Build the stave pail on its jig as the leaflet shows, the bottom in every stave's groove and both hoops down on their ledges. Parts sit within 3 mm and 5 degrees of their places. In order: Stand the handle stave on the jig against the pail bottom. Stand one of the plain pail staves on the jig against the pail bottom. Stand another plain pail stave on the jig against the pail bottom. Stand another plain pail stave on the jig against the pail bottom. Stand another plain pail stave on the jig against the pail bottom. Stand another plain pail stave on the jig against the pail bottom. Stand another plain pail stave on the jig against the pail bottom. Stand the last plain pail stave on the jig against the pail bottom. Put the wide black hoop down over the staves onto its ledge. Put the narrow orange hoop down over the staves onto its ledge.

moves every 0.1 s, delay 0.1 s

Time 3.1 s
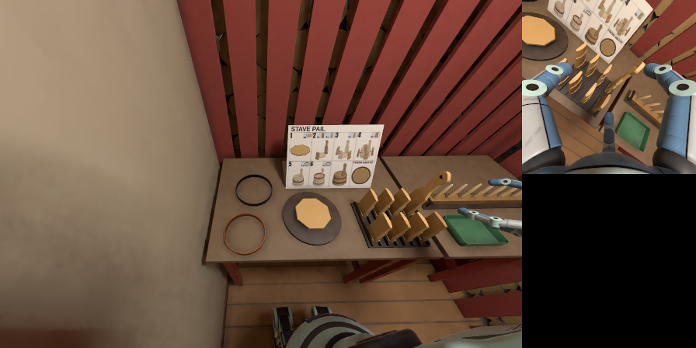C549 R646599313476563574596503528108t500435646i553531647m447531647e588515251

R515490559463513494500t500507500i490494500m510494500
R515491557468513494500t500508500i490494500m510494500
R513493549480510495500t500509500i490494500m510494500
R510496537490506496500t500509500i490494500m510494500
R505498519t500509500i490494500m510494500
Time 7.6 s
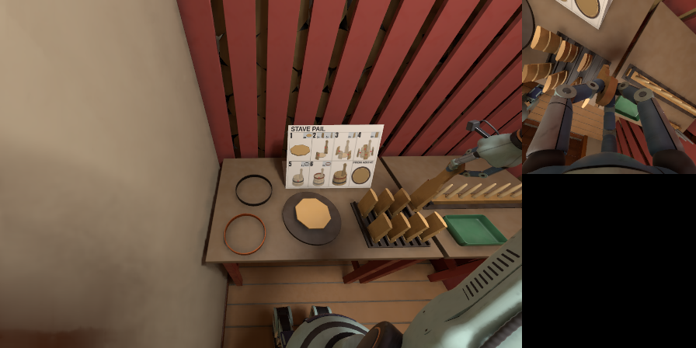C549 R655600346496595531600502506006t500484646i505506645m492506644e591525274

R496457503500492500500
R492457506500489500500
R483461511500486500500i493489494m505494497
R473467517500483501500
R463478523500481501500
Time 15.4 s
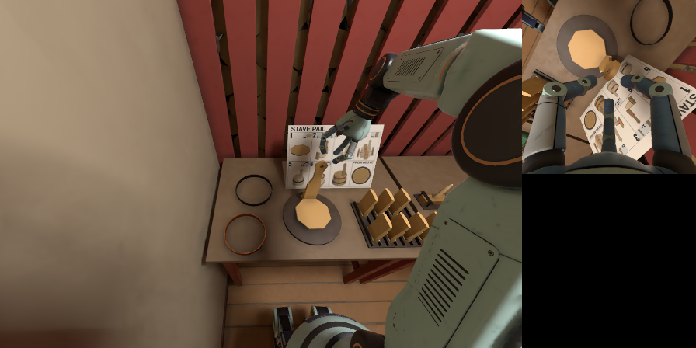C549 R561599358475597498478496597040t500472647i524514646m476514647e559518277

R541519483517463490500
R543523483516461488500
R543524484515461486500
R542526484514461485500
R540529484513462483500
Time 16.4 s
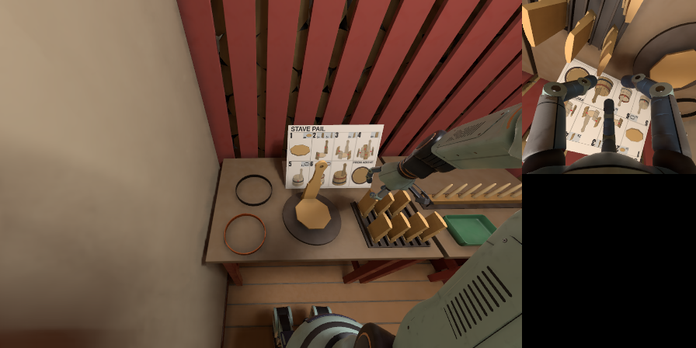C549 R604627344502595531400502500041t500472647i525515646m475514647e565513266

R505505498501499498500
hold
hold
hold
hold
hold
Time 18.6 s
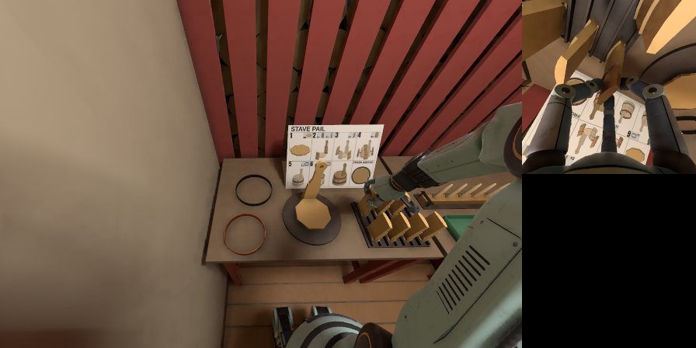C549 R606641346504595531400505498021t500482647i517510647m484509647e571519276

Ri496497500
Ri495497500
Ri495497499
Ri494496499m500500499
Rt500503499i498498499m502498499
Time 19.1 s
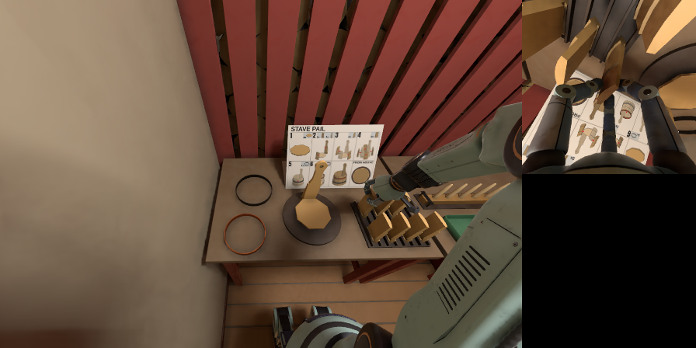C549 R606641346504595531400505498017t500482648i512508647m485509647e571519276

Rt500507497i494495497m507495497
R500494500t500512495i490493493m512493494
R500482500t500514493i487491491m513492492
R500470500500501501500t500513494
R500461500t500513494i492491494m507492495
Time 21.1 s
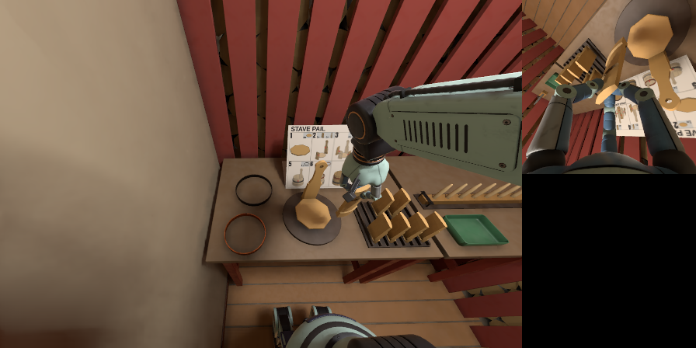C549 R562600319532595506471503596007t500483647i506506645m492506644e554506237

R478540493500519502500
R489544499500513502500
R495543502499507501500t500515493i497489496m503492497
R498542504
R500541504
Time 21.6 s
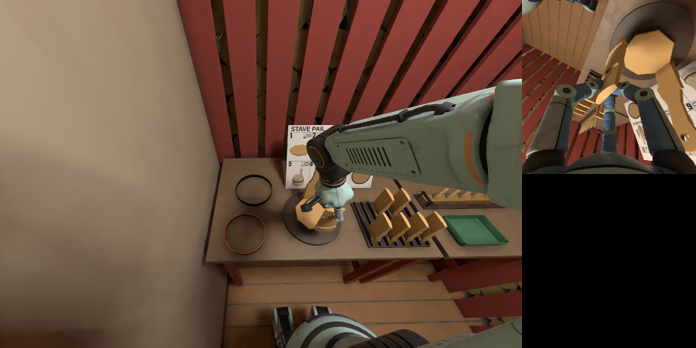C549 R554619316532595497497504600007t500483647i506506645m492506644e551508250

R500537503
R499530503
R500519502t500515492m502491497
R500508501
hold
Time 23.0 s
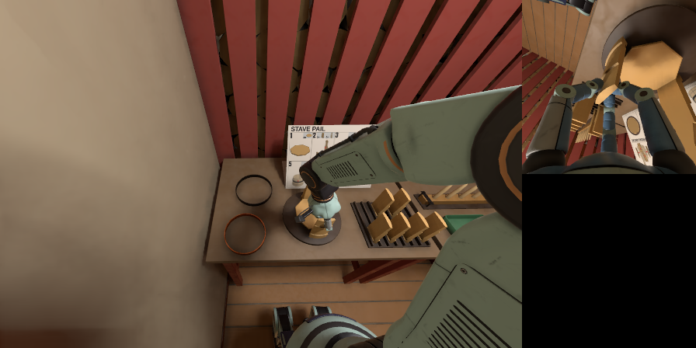C549 R554637318531595497497504600008t500483647i506506645m492505645e548512265

R500505507498499500500
R500504505498499500500
R500502505
R500502505
R500501505
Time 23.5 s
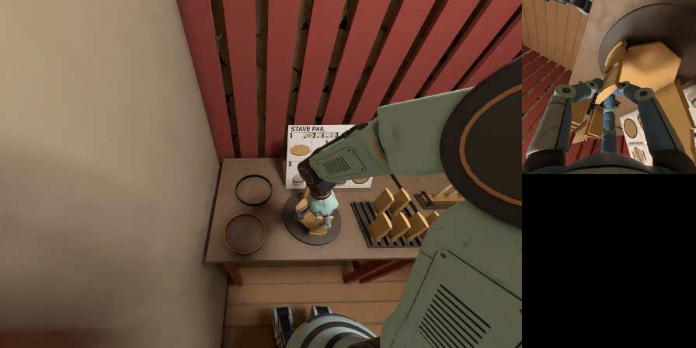C549 R554640322531595495495507600008t500482647i506506645m492505645e547514270

R500501504
R500501503
R500500503
R500500502
R500501501
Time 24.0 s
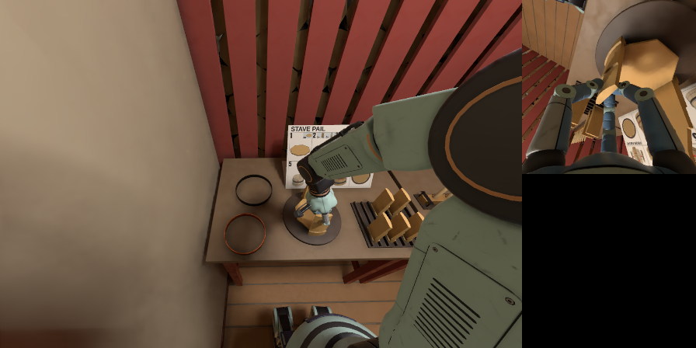C549 R554640324531595494496507600008t500483647i506506645m492505645e547515271

hold
Rt500512494i498492497m502495498
R500500499t500504498i499497499m500498499
Rt500499500i501501500m499501500
Rt500497500i503502500m497502500
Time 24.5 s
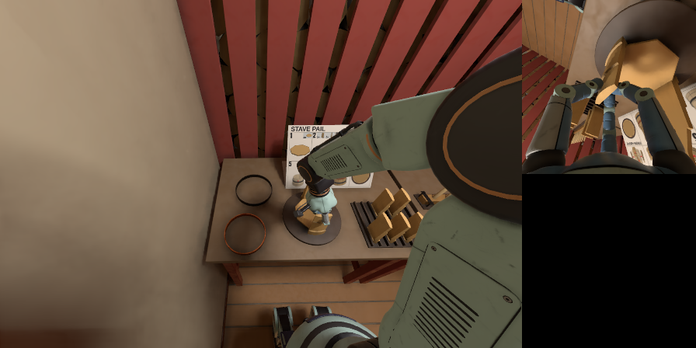C549 R554640324531595495495507600009t500481647i506506645m492506645e547515272

Rt500495500i505502500m495502500
Rt500488499i518508501m485507501
Rt500491499i516507501m487506501
Rt500497500i512505501m490505502
hold
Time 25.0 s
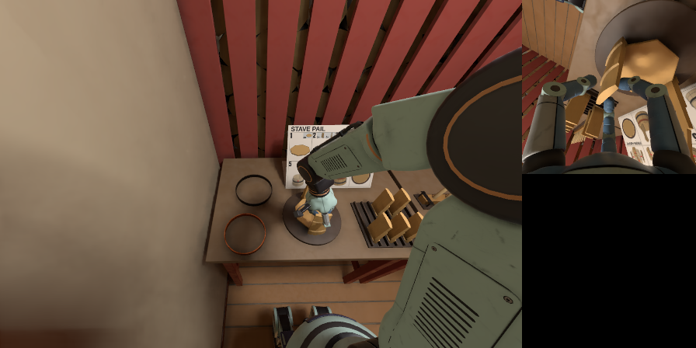C549 R554640324531595495495507600036t500470647i521513646m479512645e547515272

Rt500502500
hold
hold
R498489500
R497476501t500499500i502501500m498501500
R501463500503504501500
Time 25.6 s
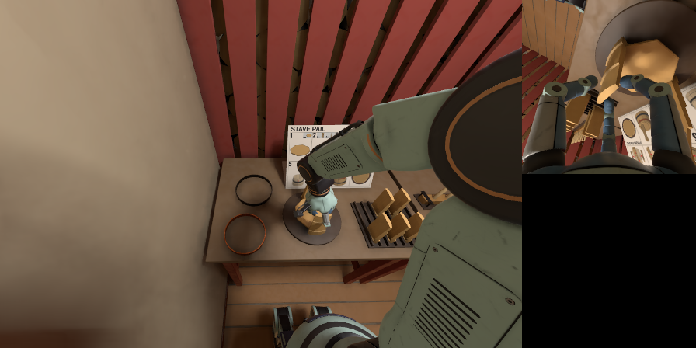C549 R553639324531595494496507600038t500473647i523514646m477513647e547514270

R507457499506510502500t500499500
R521459496512521505500
R534465494517531507500
R543475492519535509500
R548485492519537511500
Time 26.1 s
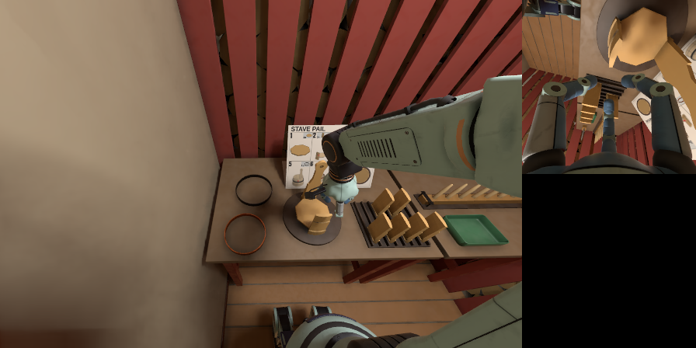C549 R561618323523597503525491596042t500472647i525515646m475514647e552508249

R550494492518537512500
R550501492516537513500
R549509492515537515500
R548516492514536517500
R548523492512535518500
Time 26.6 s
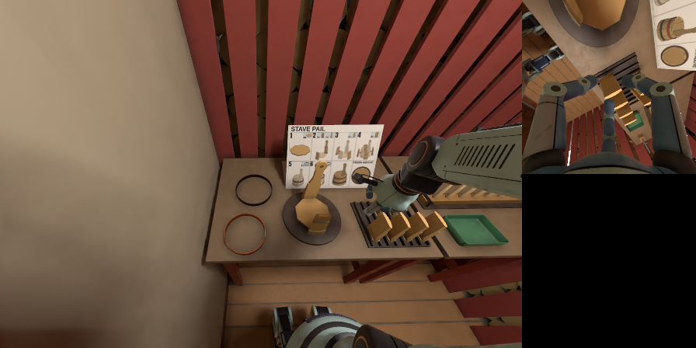C549 R588616320507597524584481551042t500471647i525515646m475514647e550506240

R544527493510530516500
R537528494507521511500
R527525496504511506500
R513515498
hold
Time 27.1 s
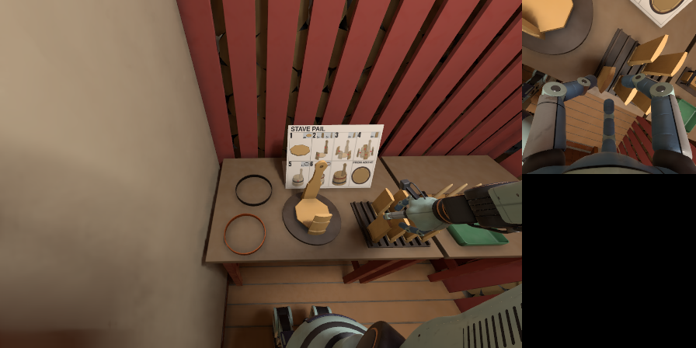C549 R609629317497592538600501505042t500471647i525515646m475514647e562509254

hold
hold
hold
hold
hold
R500506501
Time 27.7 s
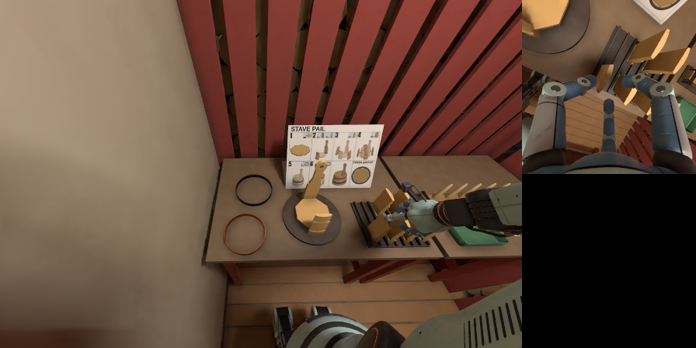C549 R610630316497592539600501504042t500471647i525515646m475514647e564509255

R501513503
R501517504
R500518504t500505500i496498500m505497500
R500516503
R500514503t500505500i496498500
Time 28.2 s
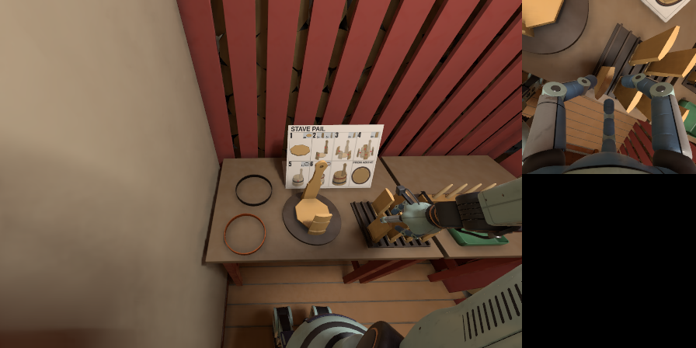C549 R610638318497592538600501505038t500474647i524514646m477513647e569512261

R500510502t500501499i499499499m502499499
R500506501t500505498i494496498m506496497
Rt500502499i498499499m502499499
R500501500t500505499i495497498m506497498
Rt500507498i492495497m509495497
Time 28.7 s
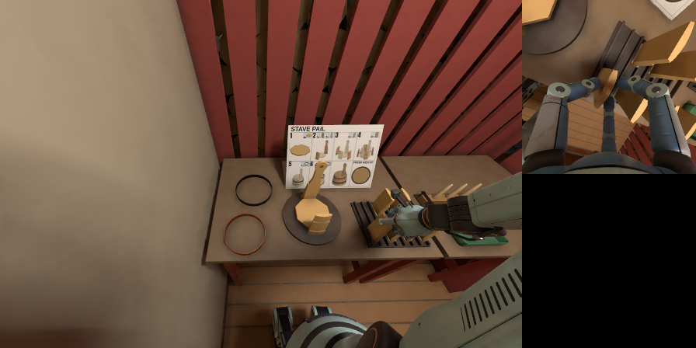C549 R610642319497592538600501504026t500479645i519511645m483510645e571513263

Rt500502502i499499502m501499502
Rt500501502i500500503m500500503
Rt500498500i503502501m497501501
Rt500506498i493496497m507496497
Rt500511495i487493493m513492493
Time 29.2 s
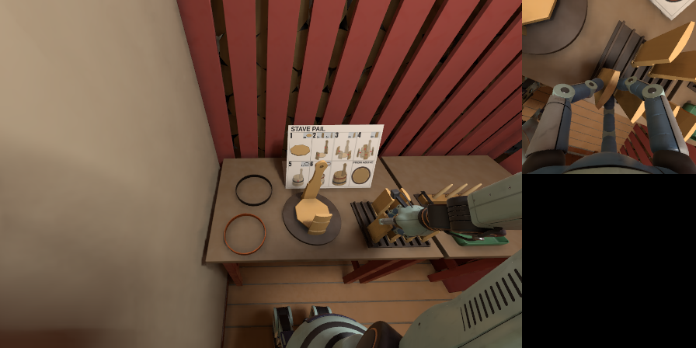C549 R610642319497592539600501504020t500482646i516510646m485509646e571513263

Rt500511496i487492494m513492493
Rt500510496i492494496m509493495
Rt500511495i497494498m505493497
Ri499494499m503493498
Ri499493498m503492497
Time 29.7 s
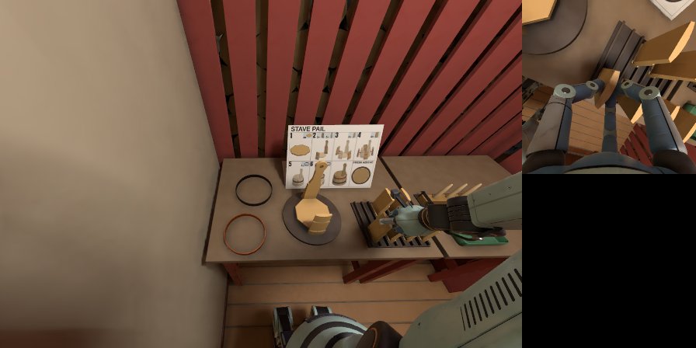C549 R610642319497592539600501504009t500484646i508507643m493507644e571513263

hold
R500493500
R500481500m502491497
R500470500
R499462499
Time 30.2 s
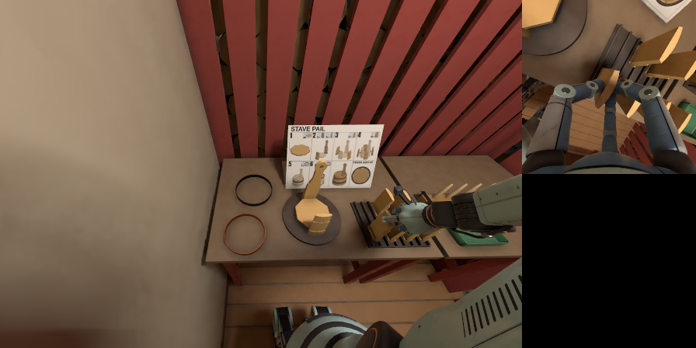C549 R610636319497592539600501504009t500484646i509507643m493507644e569512261

R499458500i500493498m501491497
R500458500
R498457502
R494456505i501493499m500490498
R487458511
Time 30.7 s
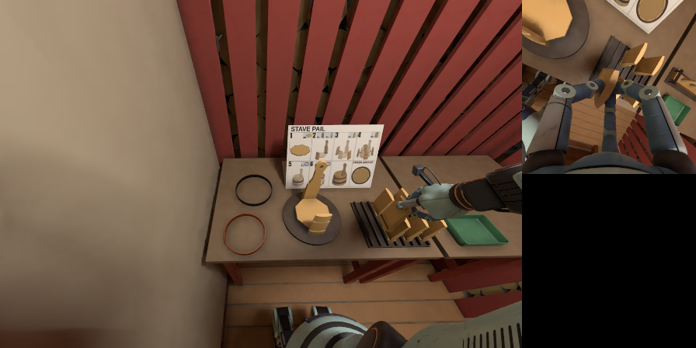C549 R609613319498592539600501504009t500483646i509507643m493506644e556507249

R478462519
R469473526
R462486532
R460501533
R462516530t500512494i502493499m499491498
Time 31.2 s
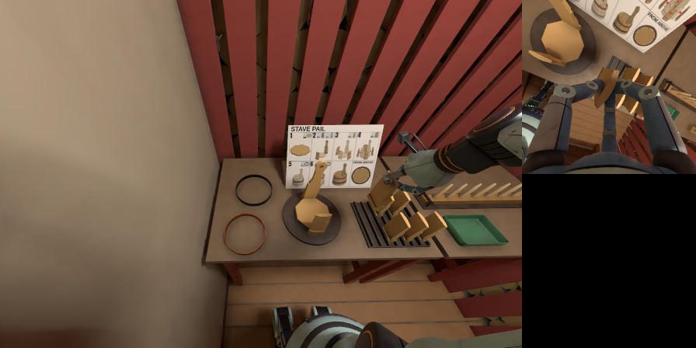C549 R594598332498592538600500504009t500483646i509506644m492506644e550506241

R469529523
R478538514
R487542507
R492544502
R495544500
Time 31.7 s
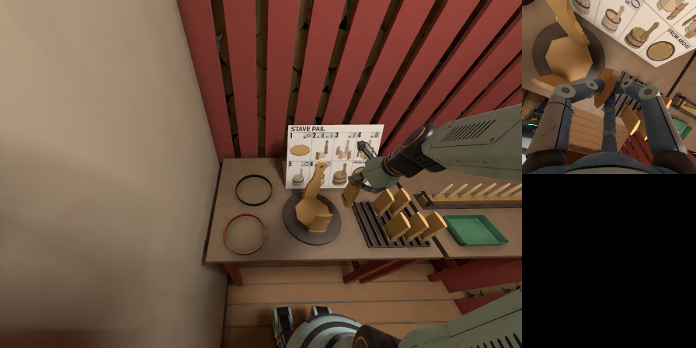C549 R581616341497592538600501504009t500483646i509506644m492506644e554508250

R495543499
R496537499
R497530499
R498520499
R499509500
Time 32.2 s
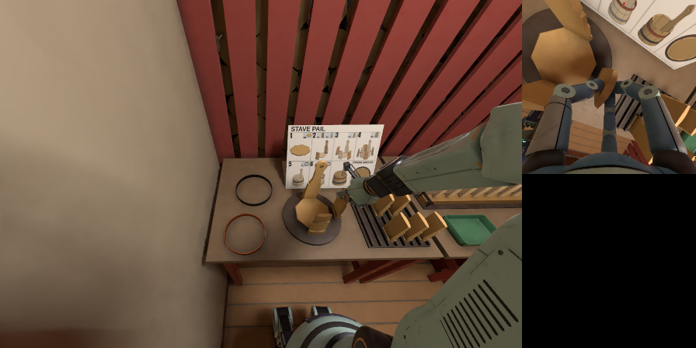C549 R578637341497592538600501504009t500483646i509506644m492506644e559512264

hold
hold
hold
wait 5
R498503499500499500500
R496505499
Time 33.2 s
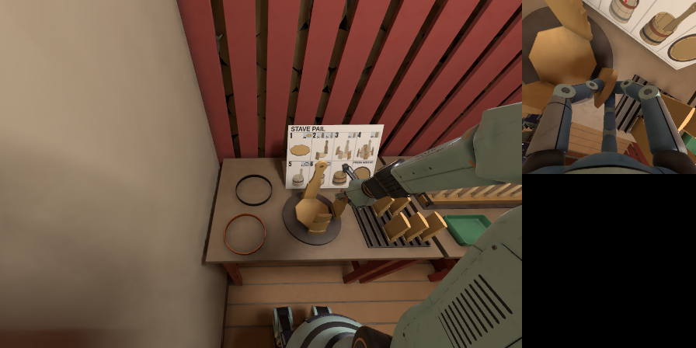C549 R578638341497592539600501505009t500483646i509506644m492506644e559512265

R494505499499499501500
R493504499
R493503500
R493502500
R495501500
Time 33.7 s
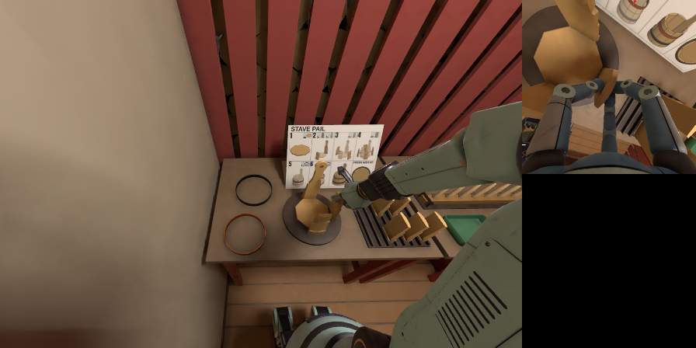C549 R575640340496593538600502506009t500483646i509506644m492506644e559513266

R496500500
R497500500
R497500500
R498501500
R499501500
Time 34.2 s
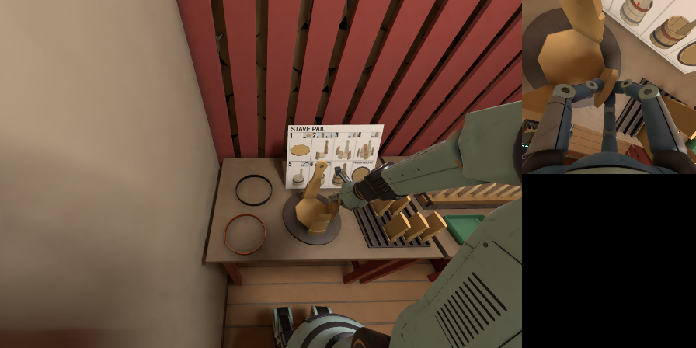C549 R573641340496593538600502506009t500483646i509506644m492506644e559513267

hold
R501501500t500510495i500497499m499494498
Rt500503499i500498500m500498500
Rt500499500i501500500m499501500
Rt500497500i503501500m497501500
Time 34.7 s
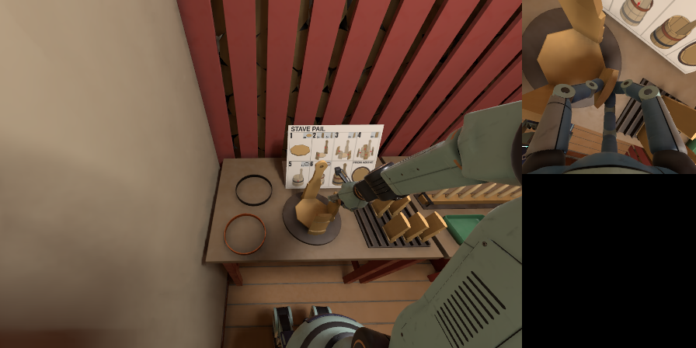C549 R573641340496592538600502506010t500482646i509506644m492506644e559513267

Rt500495499i505502500m495502500
Rt500490500i513506502m485507502
Rt500492500m487506502
Rt500496500i509505502m490505502
hold
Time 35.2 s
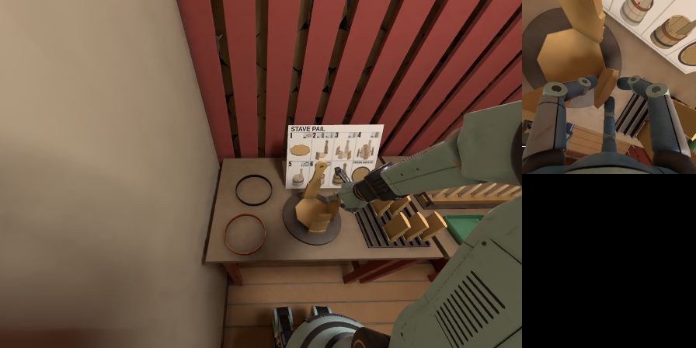C549 R573641340496593538600502506034t500472646i521512645m480512646e559513267

Rt500501500i502501501m498501501
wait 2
R500488498m499500500
R502477496t500498500i501501500m498501500
R513472495
R527473497499500500500
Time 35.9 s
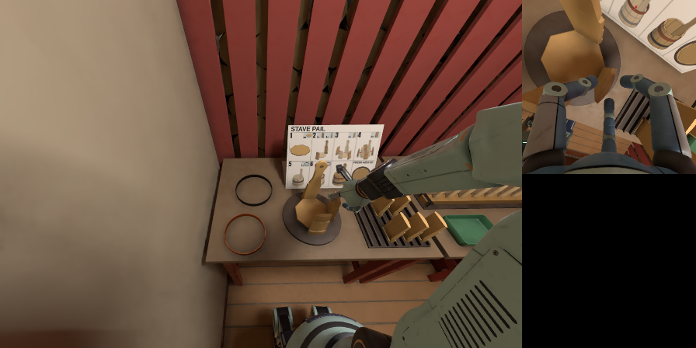C549 R573636339496592538600502506039t500473646i524513646m476514647e558511262

R542481502498500499500
R553492505497501499500
R557498507497501500500
R558501507497501500500
R558503506497501499500
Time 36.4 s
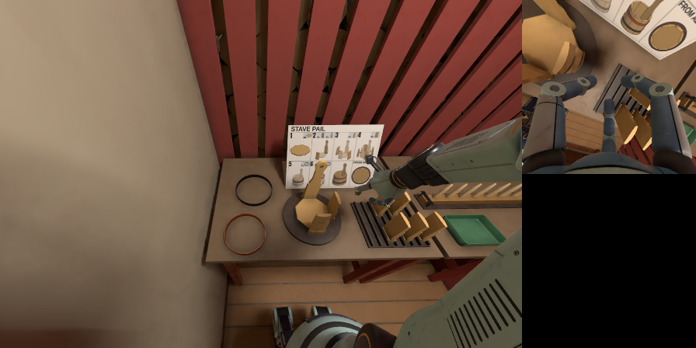C549 R596627340496594535600502505041t500471646i524514646m475515647e563512263

R555504506497501499500
R547505505
R536505504499500499500
R520503502
hold
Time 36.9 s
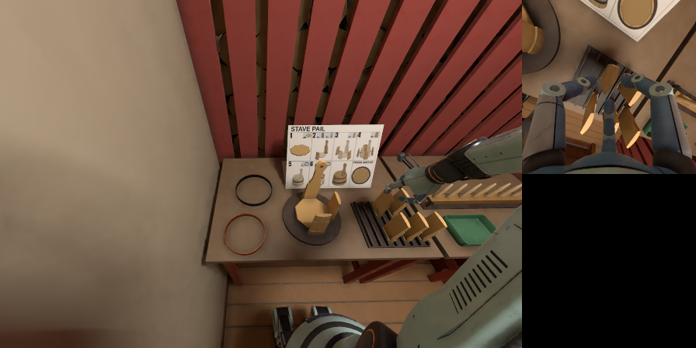C549 R624630344497595530600502505041t500471646i524514646m475515647e578519273

hold
hold
hold
hold
hold
R500507501
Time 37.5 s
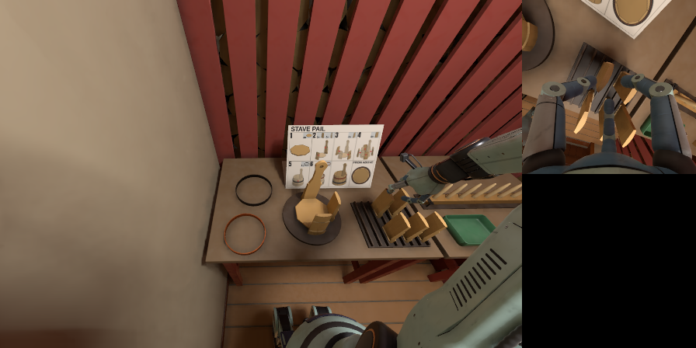C549 R625630344497595531600501504041t500471646i524514646m475515647e578519273

R500514502
R500517503500500501500
R500518503t500504500i496498500m504497500
R500517503
R500514502t500504500i496497500m504497500
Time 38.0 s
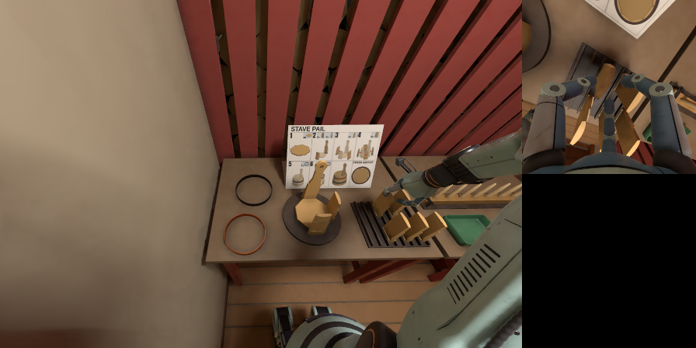C549 R625637345497595531600502504040t500472646i524514646m476514647e580522277

R500510501t500501500i499499499m502499499
R500506501t500504499i494496498m506497498
R500503500t500501500i498499499m503499499
Rt500505499i493496498m507496498
Rt500498501i502501501m498501501
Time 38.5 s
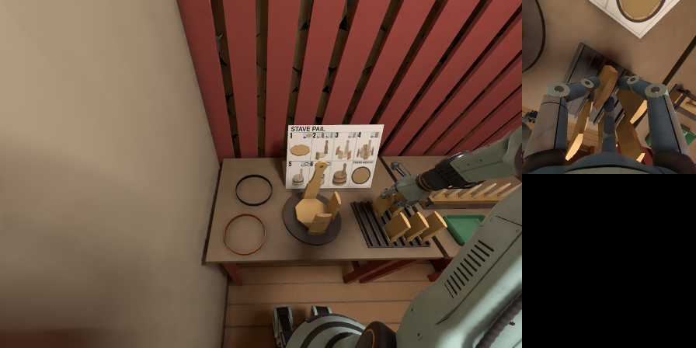C549 R625642346497595531600502504027t500477646i518510645m482510645e582524279

Rt500502499i498499499m502498499
Rt500503501i499500502m501499502
Rm502499501
Rt500503501i498499501m502499501
Rt500505500i496498500m504498500
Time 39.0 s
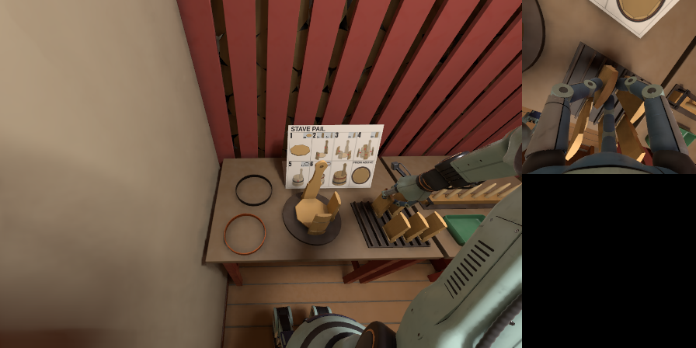C549 R625642345497595531600502504021t500481647i516509647m485509646e582524279

Rt500505500i496497500m504498500
Rt500503500i496497500m504498500
Rt500502499i498498499m502498499
Rt500507497i493495496m507495496
Rt500511494i489493492m511492492
Rt500512494i488492492m512492492
